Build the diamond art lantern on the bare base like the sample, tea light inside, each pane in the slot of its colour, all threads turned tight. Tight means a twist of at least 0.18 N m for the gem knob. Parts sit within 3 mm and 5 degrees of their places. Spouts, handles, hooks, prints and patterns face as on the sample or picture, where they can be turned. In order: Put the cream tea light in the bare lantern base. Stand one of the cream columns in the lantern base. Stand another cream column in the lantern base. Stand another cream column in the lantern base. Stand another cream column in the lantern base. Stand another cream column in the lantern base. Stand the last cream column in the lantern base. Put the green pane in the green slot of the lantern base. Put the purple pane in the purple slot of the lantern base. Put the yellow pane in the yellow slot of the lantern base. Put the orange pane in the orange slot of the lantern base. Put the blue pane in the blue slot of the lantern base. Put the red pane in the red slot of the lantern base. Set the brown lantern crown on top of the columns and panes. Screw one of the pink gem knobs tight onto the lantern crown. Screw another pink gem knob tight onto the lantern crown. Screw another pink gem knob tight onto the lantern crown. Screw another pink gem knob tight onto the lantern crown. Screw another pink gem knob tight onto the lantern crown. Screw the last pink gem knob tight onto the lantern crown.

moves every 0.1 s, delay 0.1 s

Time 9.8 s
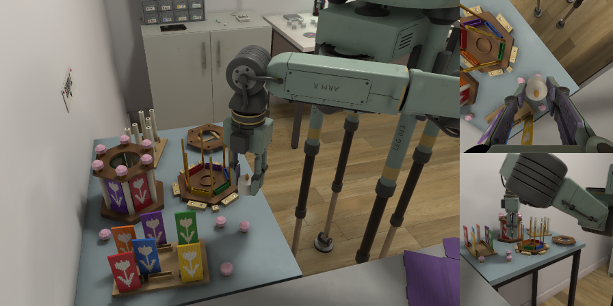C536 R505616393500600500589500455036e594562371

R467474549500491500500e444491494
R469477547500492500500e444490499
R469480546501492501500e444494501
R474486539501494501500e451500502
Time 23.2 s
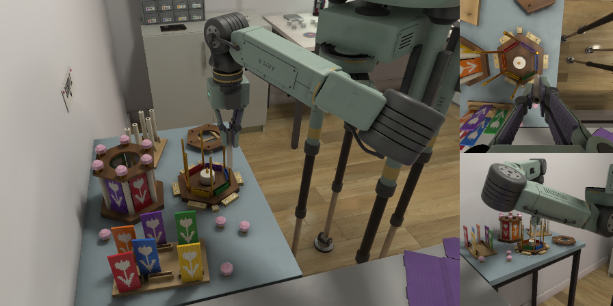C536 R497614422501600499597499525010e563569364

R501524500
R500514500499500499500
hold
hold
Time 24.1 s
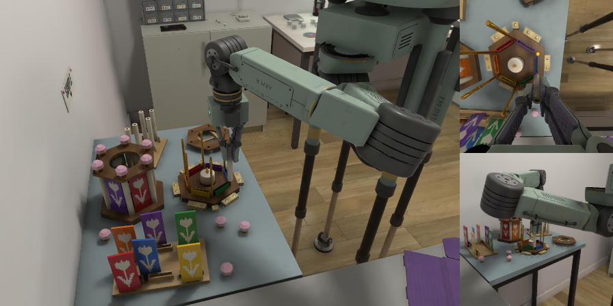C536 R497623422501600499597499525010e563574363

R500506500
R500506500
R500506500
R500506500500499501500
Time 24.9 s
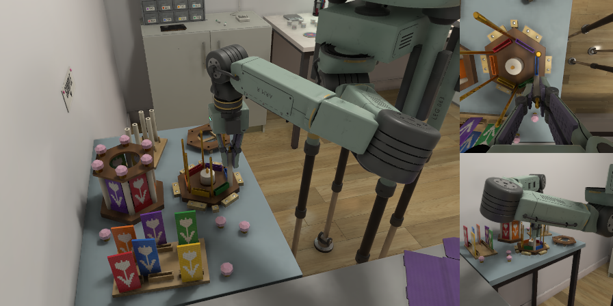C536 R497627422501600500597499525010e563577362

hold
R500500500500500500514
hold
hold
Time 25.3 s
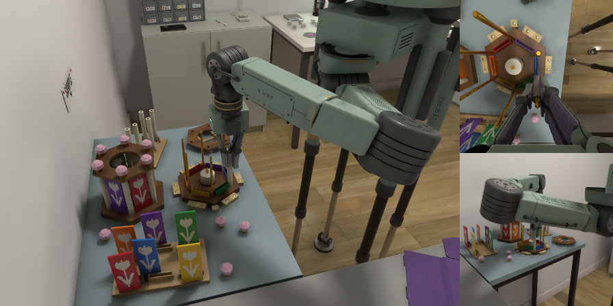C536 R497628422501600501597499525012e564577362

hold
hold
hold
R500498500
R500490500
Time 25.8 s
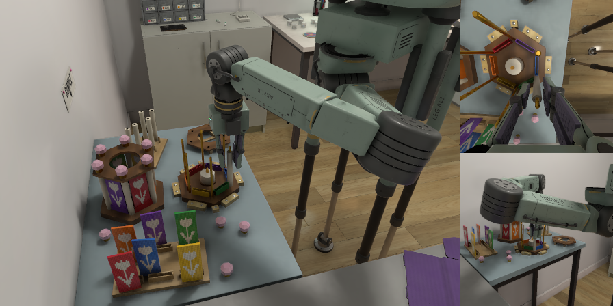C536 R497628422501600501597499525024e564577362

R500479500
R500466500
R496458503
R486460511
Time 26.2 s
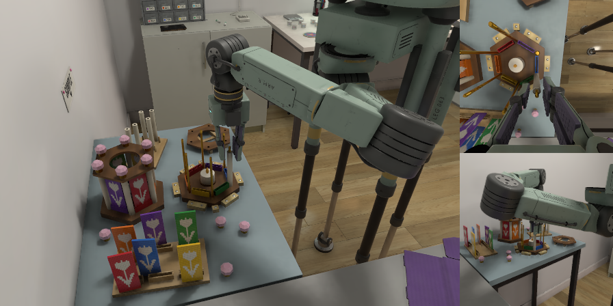C536 R497620422500600500597500525024e564573363

R473469521499501500500
R459480531499502500500
R451488537500502500500
R448495539500502500500
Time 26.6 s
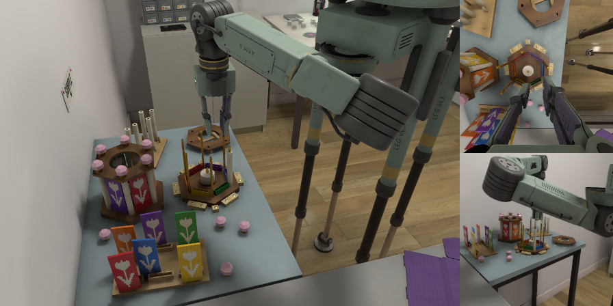C536 R487606430500600500597500524024e550563368

R448499539500502501500
R448501540500503501500
R448503539
R450506538500502501500
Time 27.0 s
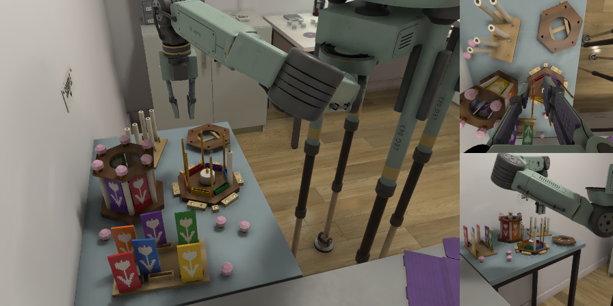C536 R466605446501600500598499520024e525558380

R454509534500502502500
R461511529
R467513524500501501500
R475516518500501501500
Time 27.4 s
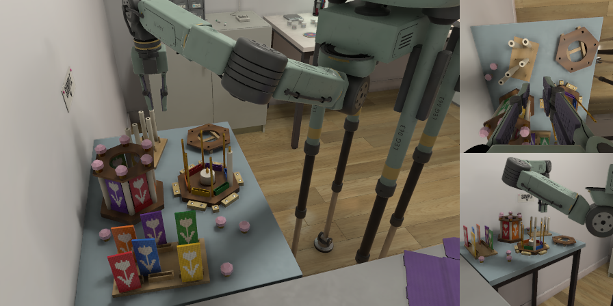C536 R447607460501600499598499518024e507558395

R482518512
R490518506
R495516503
R499510501
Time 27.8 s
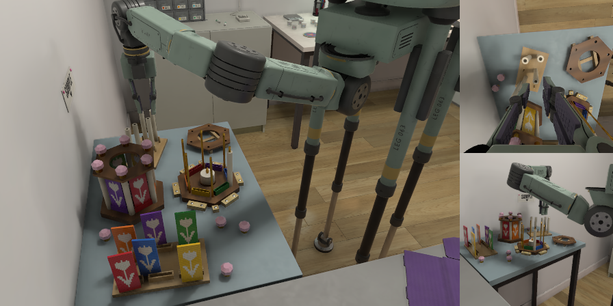C536 R439614466500600499599500517024e500562401

R500503500
hold
hold
hold
R500506500501501500500
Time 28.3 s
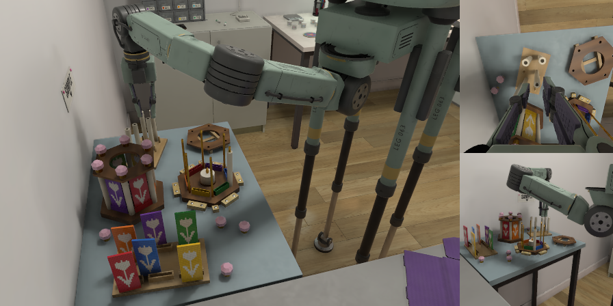C536 R439616466500600499599500517024e500563401

R500513499
R500522499
R500526500
R500523500
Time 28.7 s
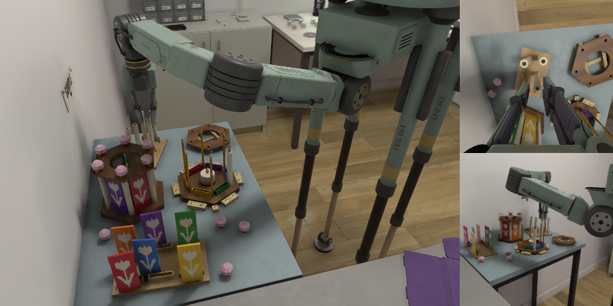C536 R439623466500600500599500516024e500565400

R500516500
R500509500
R500506500500500500476
hold
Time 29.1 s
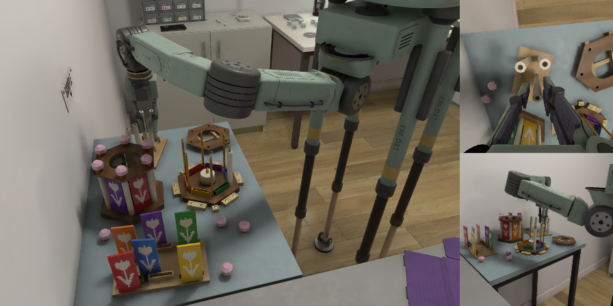C536 R438629466500600500599500516024e499569399

hold
hold
hold
hold
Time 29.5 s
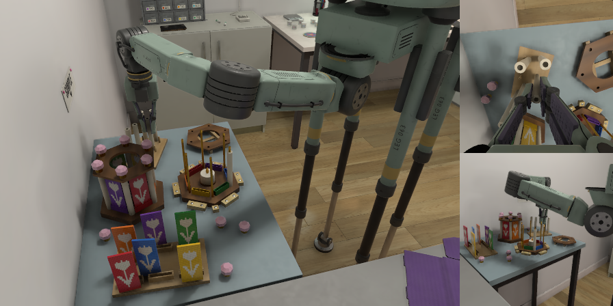C536 R438629466500600500599500516012e499569399

hold
hold
hold
hold
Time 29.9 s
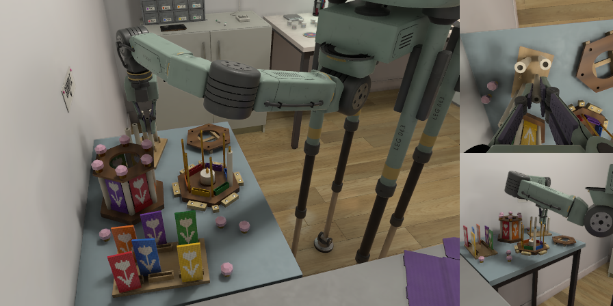C536 R438629466500600500599500516011e499569399

R500491500
R501481499
R504468496
R509458490
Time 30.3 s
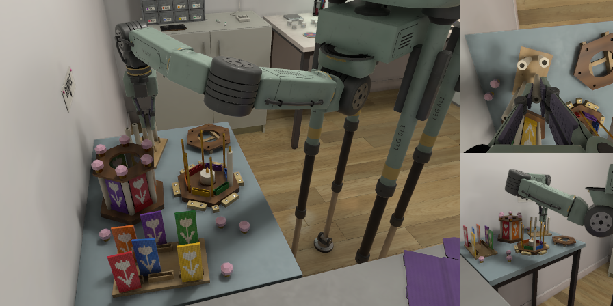C536 R439624466500600500599500516011e499568399

R519455478
R529459466501500500500
R537464457
R539469454501500499500
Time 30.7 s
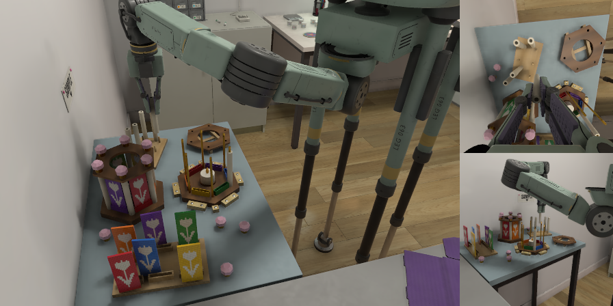C536 R448607456499600501599501516011e508560393

R540472454
R541474453501501499500
R542475451
R542477451
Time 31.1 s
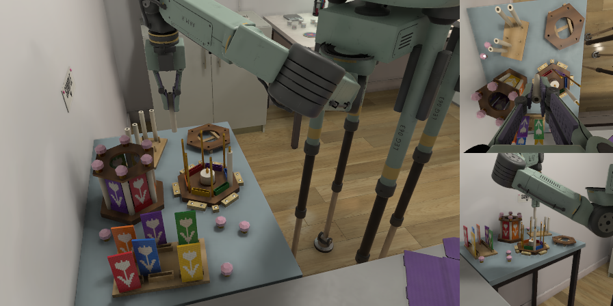C536 R464595437498600503599501515011e528556379

R540481454
R536485458500500499500
R531493465
R524499472
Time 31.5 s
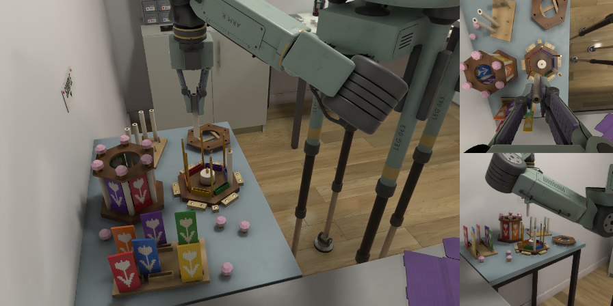C536 R480587419498600503599501515011e549558370

R516507480500501499500e526504494
R511513486e524498498
R506518493e517499499
R502518498
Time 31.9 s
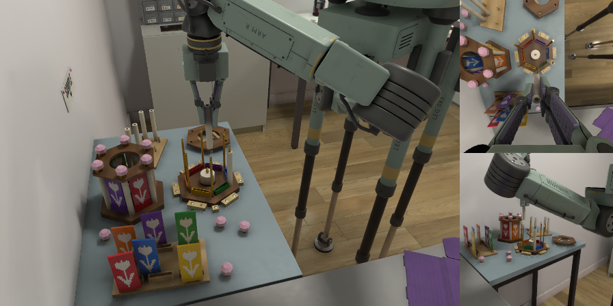C536 R487591411499600503599500514011e560560367

R499512500
R499505500
hold
hold
hold
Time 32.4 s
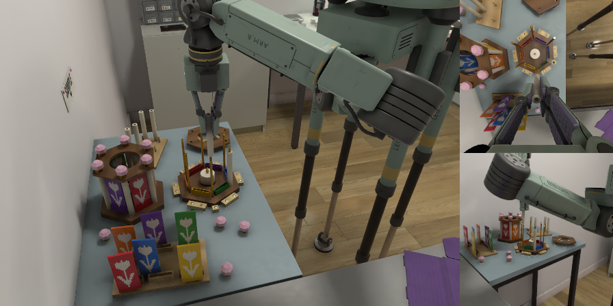C536 R487595411499600503599500514011e562562367

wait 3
R500501499501500501500
R500503499
R501504500500500501500
R500505500
R500506500
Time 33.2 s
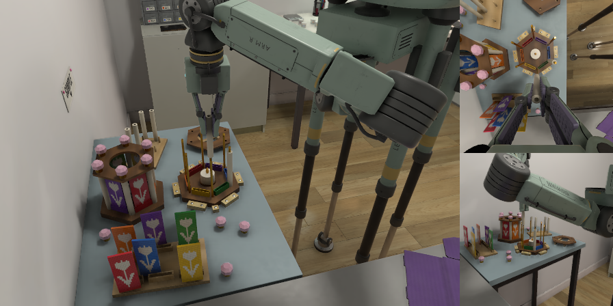C536 R487596411498600504599501514011e563563366

R500507499
R500506500
R500506500
R500504500
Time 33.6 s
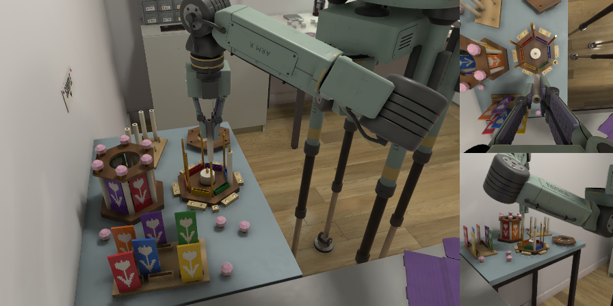C536 R487599411498600504599501514011e563564366

hold
hold
R500506502498500499500
R499514503496500499500
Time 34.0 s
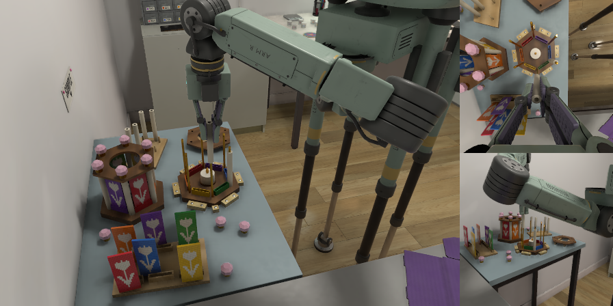C536 R487600411498600503599501514011e563564366

R499525503
R499534501
R500538500499500500500
R500536500
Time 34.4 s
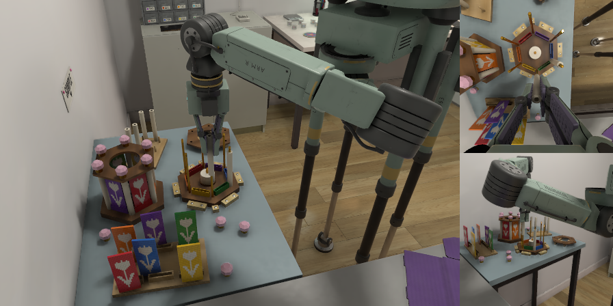C536 R486611412499600500599501514011e562567365

R500530500499500500500
R500522500
R500511500
hold
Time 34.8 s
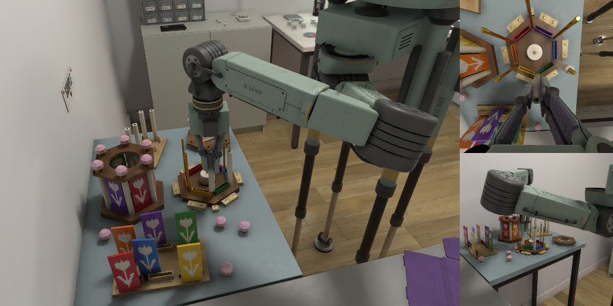C536 R486623412500600499599501514011e562572364

hold
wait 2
R500501499
R500502499499500499500
R500503499
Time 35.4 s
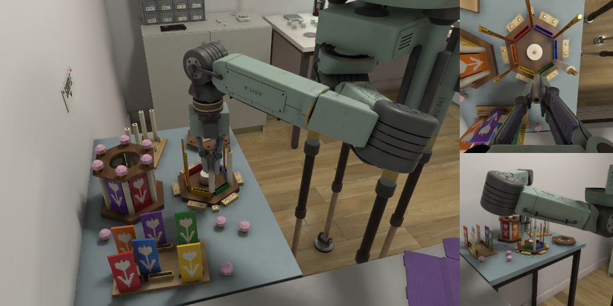C536 R486623411499600499599501514011e562573363

R500504499
R501506499
R501506500
R500506500
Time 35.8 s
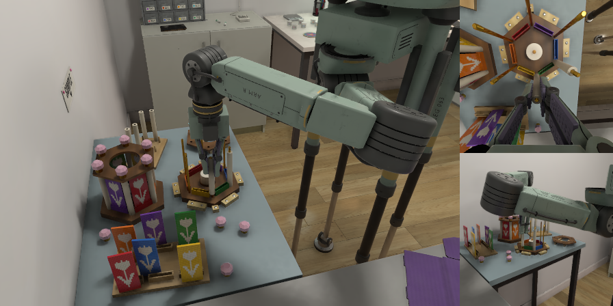C536 R486625411500600498599500514011e562573363

R500507500501500501500
R500506500
R500505500501500500500
R500504500
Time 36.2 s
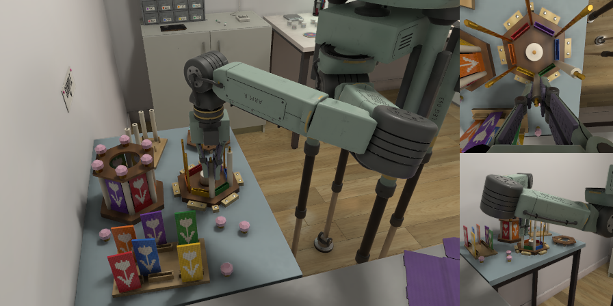C536 R486627411499600499599501514011e562575363

hold
hold
R500500500500500500512
hold
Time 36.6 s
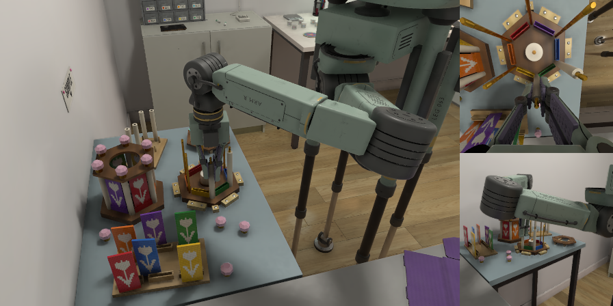C536 R486628411500600499599500514011e562575363

hold
hold
R500499500
R500492500
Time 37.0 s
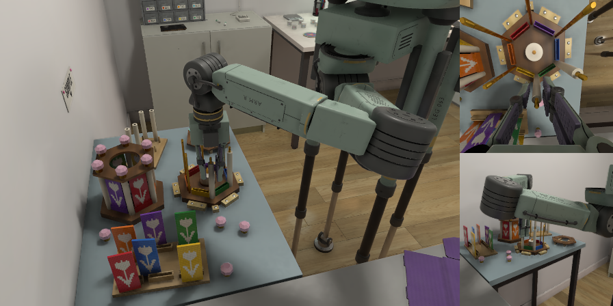C536 R486628411500600499599500514024e562575363

R500482500
R500466500
R499456501
R491458509
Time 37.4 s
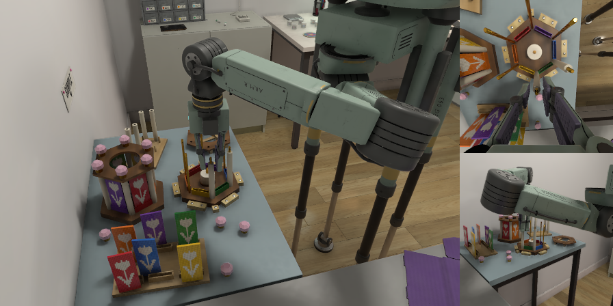C536 R486618411500600499599500515024e562572364

R480465518500502500500
R466477529500503500500
R455486537501504500500
R450493542501504500500
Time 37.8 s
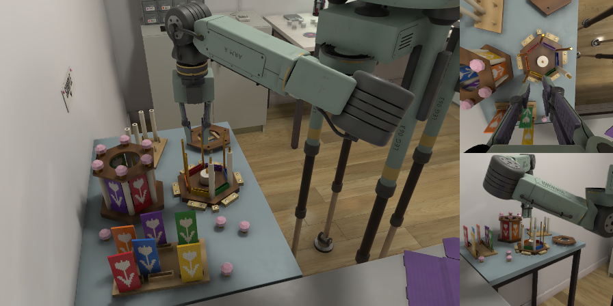C536 R477605420500600499599500512024e552563368

R448497544500505500500
R450501543500505501500
R451504542500505501500
R451506541500505501500
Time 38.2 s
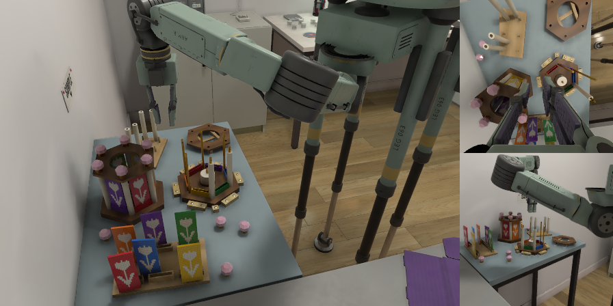C536 R456604438500600500600500505024e527559379

R454508539500504501500
R460511534500503501500
R466513528500503501500
R474516521
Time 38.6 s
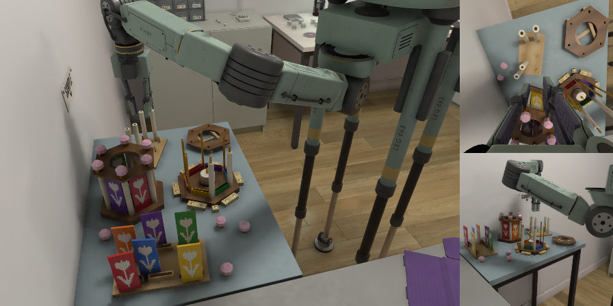C536 R438607453501600500600499499024e507560394

R481518515501501502500
R489518508
R495516503500501501500
R499511501
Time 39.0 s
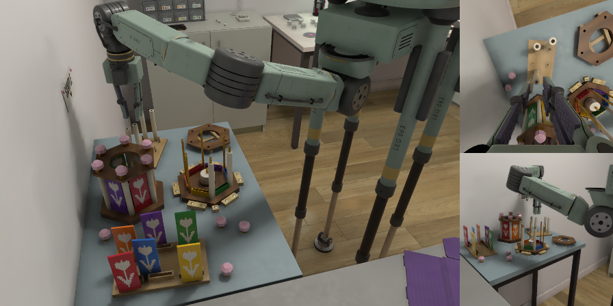C536 R431614458500600500600500498024e500564400

hold
hold
hold
hold
R499506500
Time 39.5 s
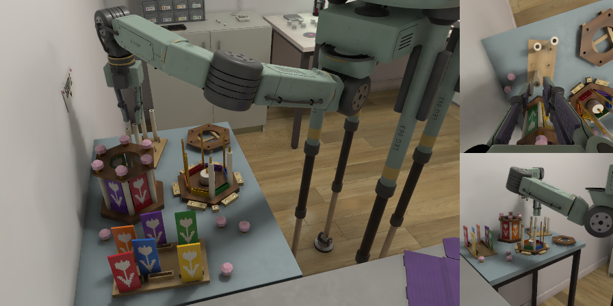C536 R431616458499600500600501497024e499565400

R499514500
R500522500
R500526500
R500523500500500499500
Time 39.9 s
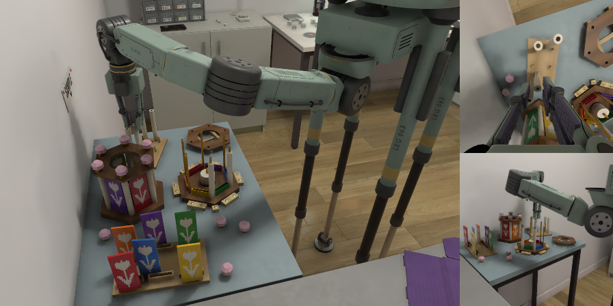C536 R431622458500600500600500497024e499568399

R500517500
R500510500
R500506500500500500476
hold
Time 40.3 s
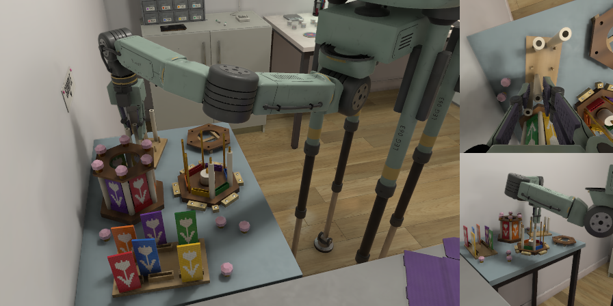C536 R431629458500600500600500497024e498571399

R500501500
hold
hold
hold
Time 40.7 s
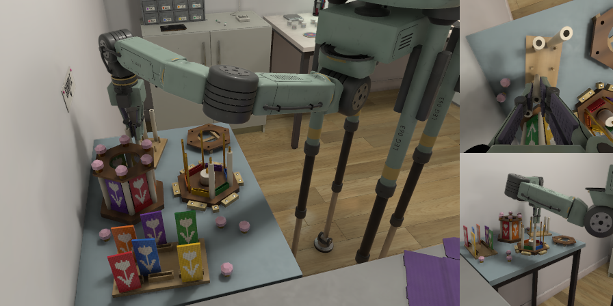C536 R431629458500600500600500497012e498571399

hold
hold
hold
hold
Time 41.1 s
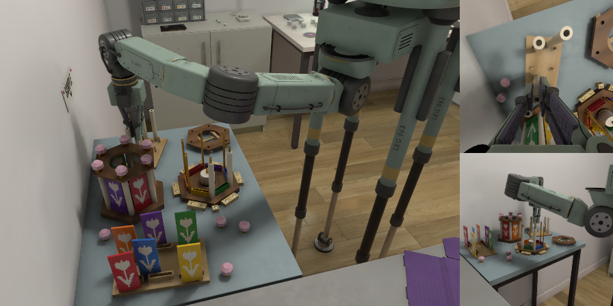C536 R431629458500600500600500497011e498571399

R500492500
R501482500
R504468497
R508458491500499500500
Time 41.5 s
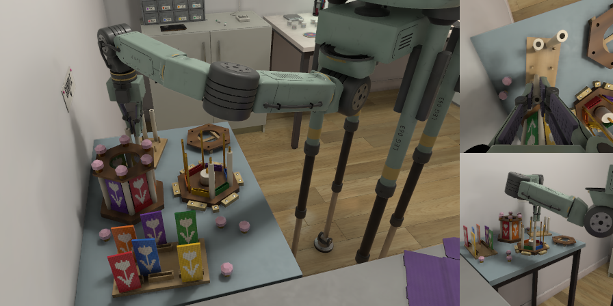C536 R431624458500600500600500497011e499570399

R518454480
R528457470501498499500
R534463463
R537467460501498499500
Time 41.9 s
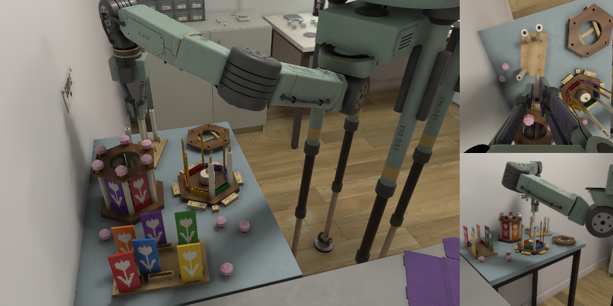C536 R439607449500600501600500499011e506562394

R540470458500498499500
R541473456500498498500
R539476457501498498500
R536481460501498498500
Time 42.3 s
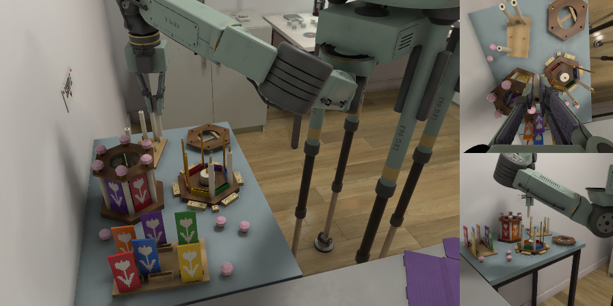C536 R455594432500600502600500502011e524557382

R533487465
R528494471
R520502478
R515508484500499499500
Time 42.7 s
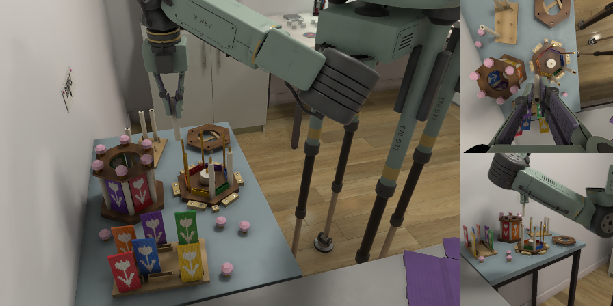C536 R468590419501600502600499503011e540557374

R508513491
R503515496
R500510499
R500504500
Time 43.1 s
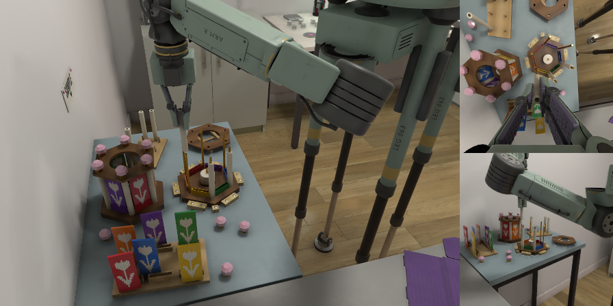C536 R471595415502600503600498504011e545560371

hold
hold
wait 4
R499501500500500499500
R499502499
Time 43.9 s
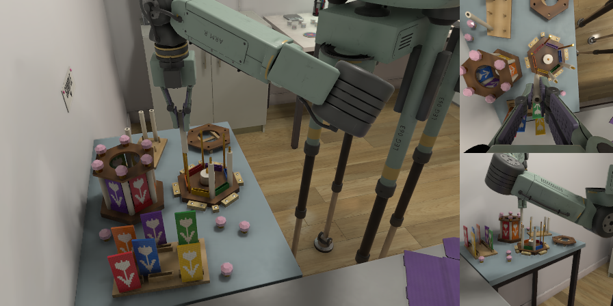C536 R471595415502600503600498504011e545560371

R499504500
R500506500
R500506500
R500506499
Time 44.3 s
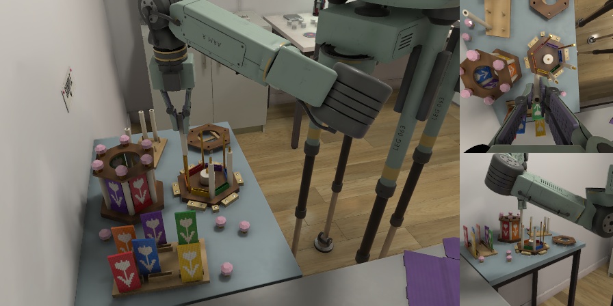C536 R471597415503600502600497504011e544561371

R500506499501500500500
R500506500
R500504500
hold
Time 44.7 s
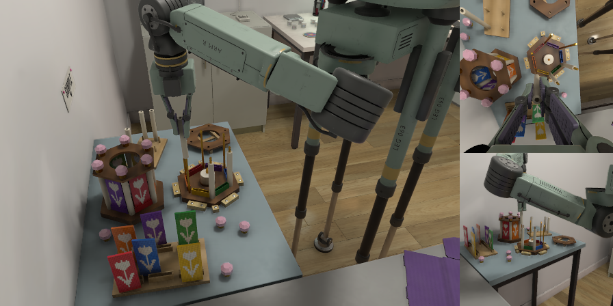C536 R471599415503600503600497504011e544562370

hold
R500507501498500502500
R501515502497500503500
R501526502
